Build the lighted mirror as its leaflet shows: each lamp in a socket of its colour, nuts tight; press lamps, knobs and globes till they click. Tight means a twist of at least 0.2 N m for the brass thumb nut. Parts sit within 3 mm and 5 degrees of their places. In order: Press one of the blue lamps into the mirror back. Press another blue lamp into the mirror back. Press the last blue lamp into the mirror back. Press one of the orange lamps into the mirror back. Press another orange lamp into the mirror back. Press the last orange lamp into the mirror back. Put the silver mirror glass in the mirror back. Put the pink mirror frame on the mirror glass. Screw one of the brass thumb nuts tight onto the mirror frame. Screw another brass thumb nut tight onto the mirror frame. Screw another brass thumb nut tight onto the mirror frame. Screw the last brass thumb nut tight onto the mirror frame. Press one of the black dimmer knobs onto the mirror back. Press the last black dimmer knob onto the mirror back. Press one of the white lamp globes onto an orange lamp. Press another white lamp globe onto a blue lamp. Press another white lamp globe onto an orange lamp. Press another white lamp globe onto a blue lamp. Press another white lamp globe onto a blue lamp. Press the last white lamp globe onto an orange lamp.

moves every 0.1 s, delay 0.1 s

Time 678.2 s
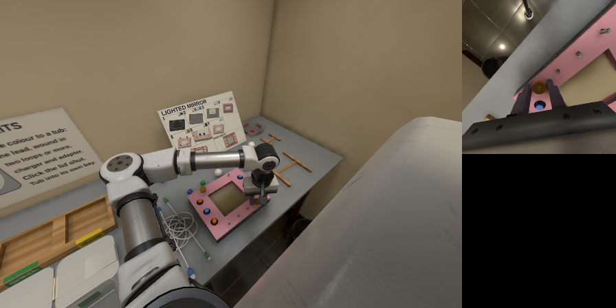C540 R524638338500600500403500478032e436577319 E462540

R500500500500439500500
R500500500500439499500
R500500500500439499500
R500500500500439499500
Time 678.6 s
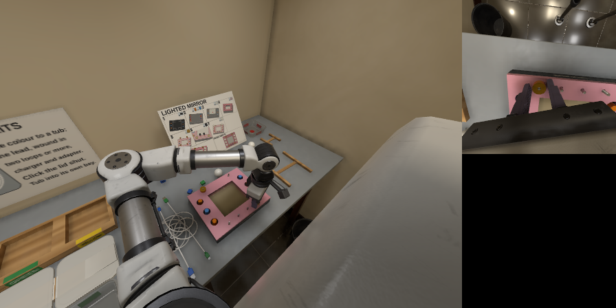C540 R524638338500600500454500411032e436574319 E462540

R500500500499439500500
R500500500499439500500
R500500500500439500500e501496500
R500500500501439499500
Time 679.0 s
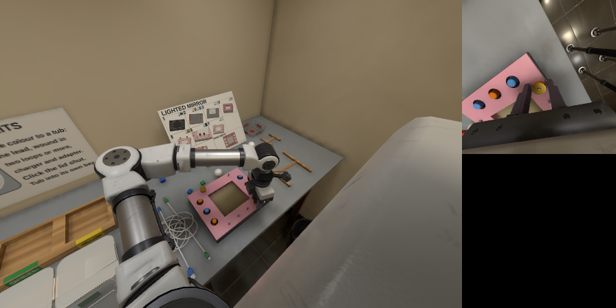C540 R524638338500600500539500408032e436571319 E462540

R500500500500439499500
R500500500500439500500
R500500500500439500500
R500500500500439500500
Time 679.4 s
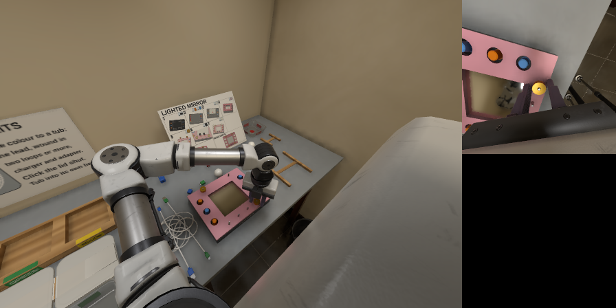C540 R524638338500600500596500470032e437569318 E462540

R500500500500438499500
R500500500500439499500
R500499500500439500500e501492499
R500500500500442500485
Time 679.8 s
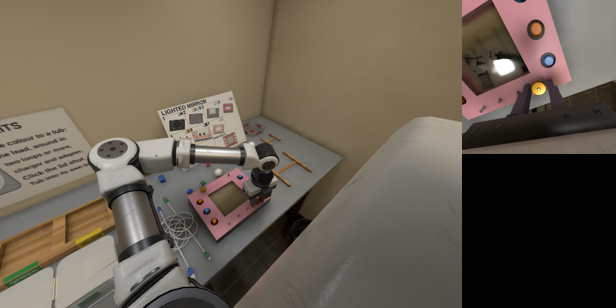C540 R524638338500600500584500554032e437565318 E462540

R500500500500459500500
R500500500500479500500
R500500500500492500500
hold
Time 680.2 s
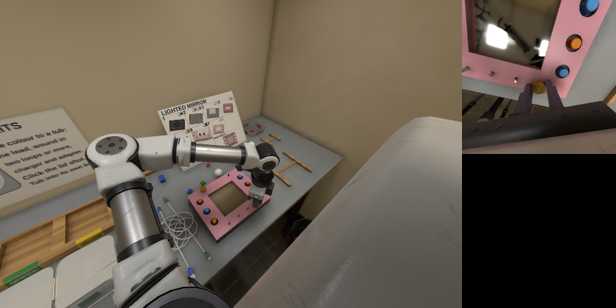C540 R524638338500600500539500592025e438562317 E462540

hold
hold
R500500500500500500490
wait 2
R500500500500517500500
R500500500500535500500
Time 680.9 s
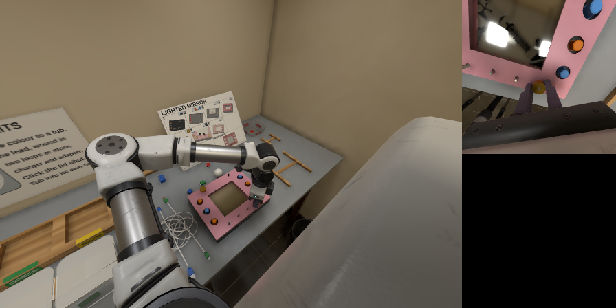C540 R524638338500600500538500592025e438562317 E462540

R500500500500549500500
R500500500500556500500
R500500500500559500500
R500500500500560501500e498512502
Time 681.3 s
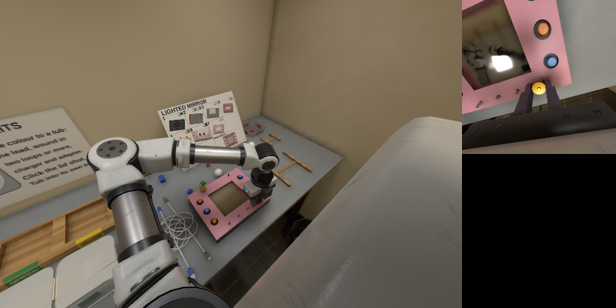C540 R524638338500600500590500544024e437565318 E462540

R500500500500561501500
R500500500500561501500
R500500500500560500500
R500500500500560500500
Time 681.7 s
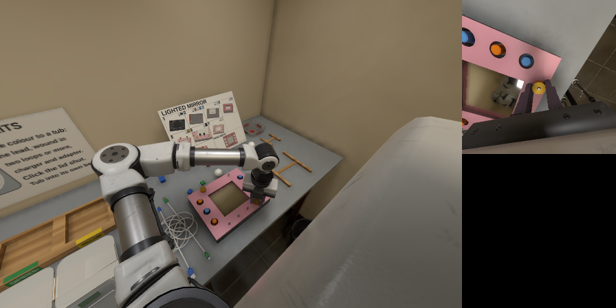C540 R524639338500600500592500461024e436569318 E462540

R500500500500561500500
R501500500500561500500
R501500500500560501500
R501500500501560501500e499508501
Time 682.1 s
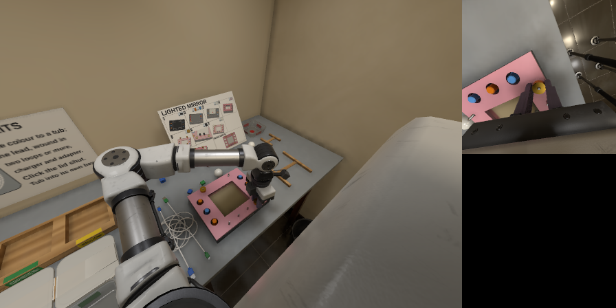C540 R524639338500600500530500405024e436572318 E462540

R500500500500561500500
R501500500500561500500
R501500500500561500500
R501500500500559500500
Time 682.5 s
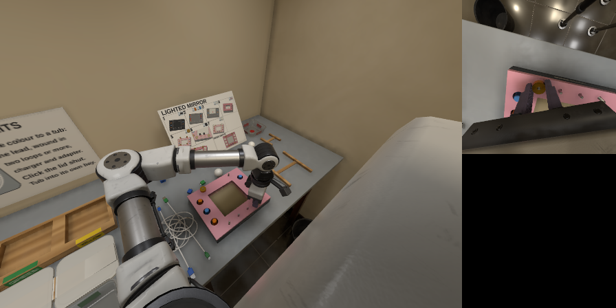C540 R524638338500600500447500415024e436574319 E462540

R500500500500553500500
R500500500500545500500
R500500500500531500500
R500500500500518500500
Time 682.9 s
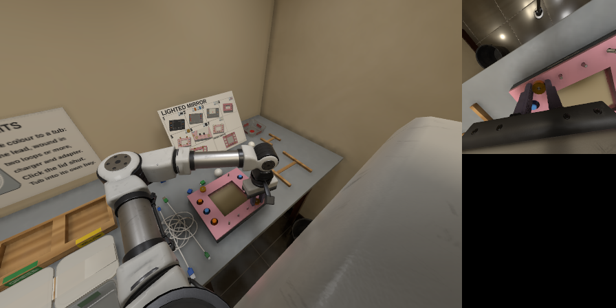C540 R524638338500600500405500469025e436576319 E462540

R500500500500510500500
R500501500500508500500
R500501500500508500500
R500501500500510500500
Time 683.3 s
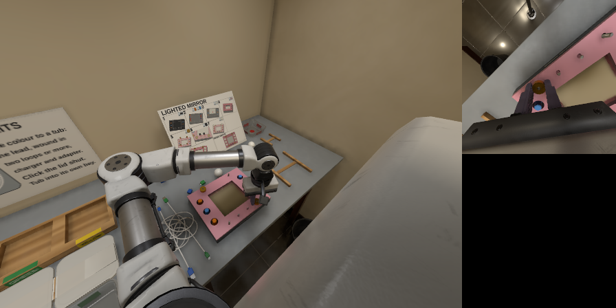C540 R524638338500600500401500484024e436576319 E462540

R500500500500500500500
hold
hold
hold
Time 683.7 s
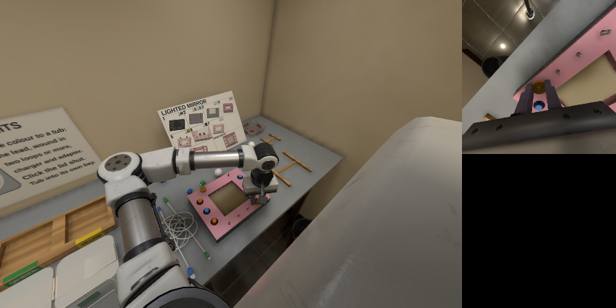C540 R524638338500600500401500486023e436576319 E462540

hold
R500500500500499500515
R500500500500499500511
hold
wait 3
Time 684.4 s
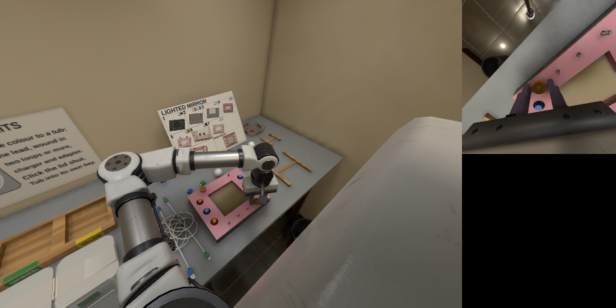C540 R524638338500600500401500486034e436576319 E462540

hold
R500496500
R500489500
R493483502500497500500
R484482504500491500500
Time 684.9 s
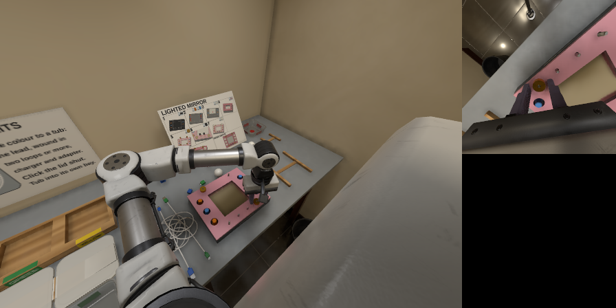C540 R524635338500600500401500485034e436575318 E462540

R470487508500483500500
R456494511500476500500
R445499514500470500500
R440500515500466500500
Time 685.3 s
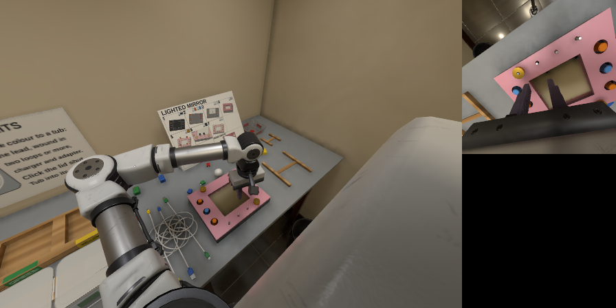C540 R510631341500600500409500459034e427572311 E462540

R437501516500464500500
R436501516500464500500
R436500516500464500500
R437500516500464501500
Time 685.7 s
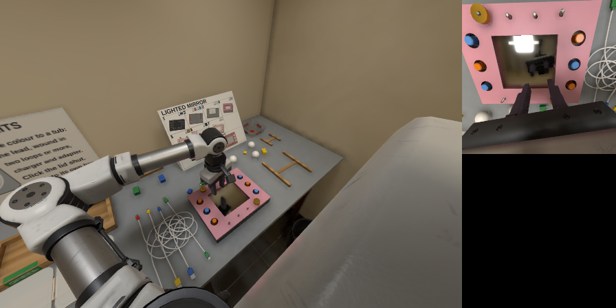C540 R484631348501600500440501420034e413572294 E462540

R436500516500465501500
R436501515500465500500
R436500515500464500500
R437500516500464501500
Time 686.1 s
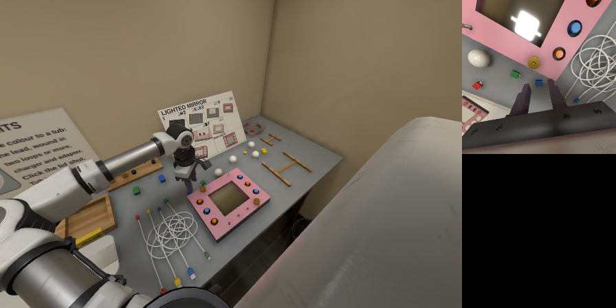C540 R458631355501600500488500401034e407571282 E462540

R437500516500465501500
R437501516500465500500
R437500516500464500500e498504496
R437500516500464501500
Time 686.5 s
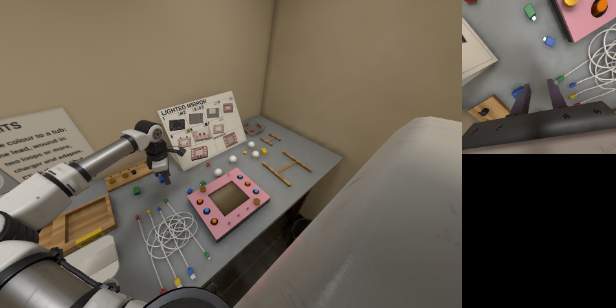C540 R432631362501600500538500408034e404571276 E462540

R437501516500465501500
R437500516500465501500
R437500516501465501500
R438500516501465501500
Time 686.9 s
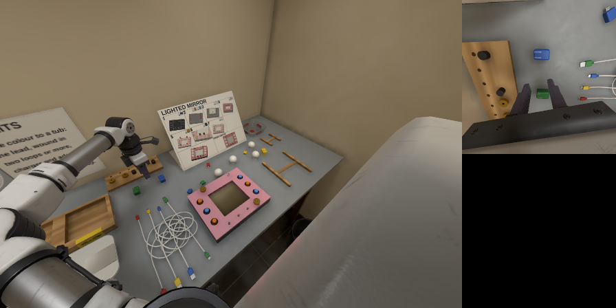C540 R406631368500600499579499439034e405572278 E462540

R442501515500467501500
R449501514500471500500
R462505510501478501500
R476510507501486501500
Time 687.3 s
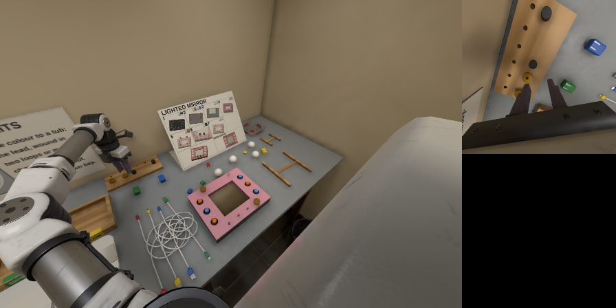C540 R382631374501600499598499479034e409574287 E462540

R489513504500493501500
R496513503
R500509501
hold
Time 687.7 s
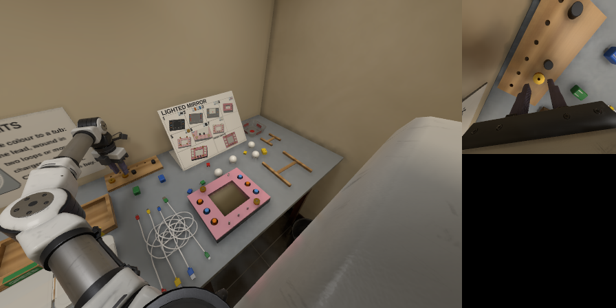C540 R378636375500600499599500489034e411577291 E462540

hold
hold
R500506503
R501511504501501500500
R501515503
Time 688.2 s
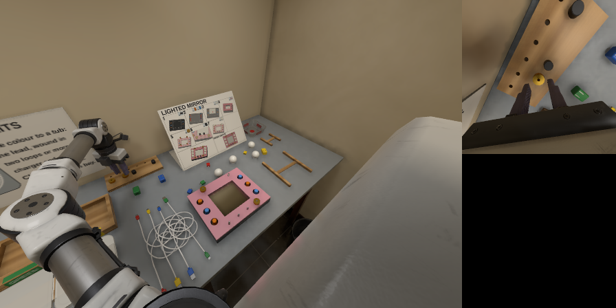C540 R378637376500600500599500489034e411578292 E462540

R500514501500500500482
R500510500500500500500
hold
R500501500
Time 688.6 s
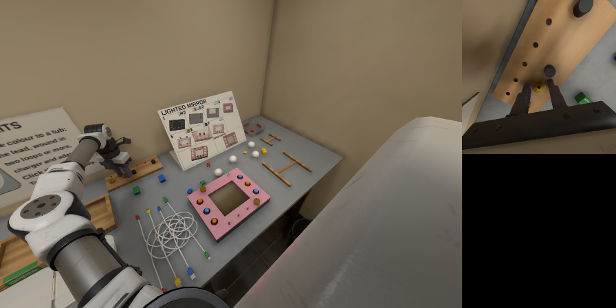C540 R378643376500600500599500488034e411581292 E462540

hold
hold
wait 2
R500493500
R500484500
